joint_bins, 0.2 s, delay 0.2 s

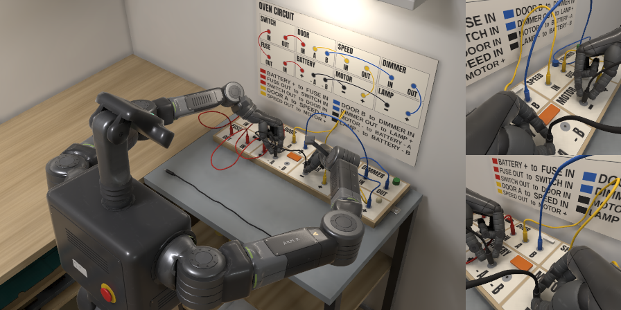R joints 86 26 -88 61 109 -37 12, 661 -39 52, -16 54 -83, 94 34 4, 1, tips 15 36 124, 17 59 126, 7 45 63, -10 43 56, -22 42 51. L joints 86 22 -85 42 126 -56 -16, 662 90 53, -31 -48 -82, -85 53 1, 0, tips 15 -36 124, 16 -58 126, 6 -44 68, -10 -42 59, -22 -40 54. Torso joints 223. Base. Camera -384 -746 1186, 54 53 -65, 67 -74 -5

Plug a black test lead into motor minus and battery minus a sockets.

131 128 128 130 127 126 132 17 128 127 128 128 130 128 128 128 128 128 128 128 128 128 128 130 129 128 131 127 127 132 17 128 129 128 128 128 128 128 128 128 128 128 129 128 128 130 128 128 128 128
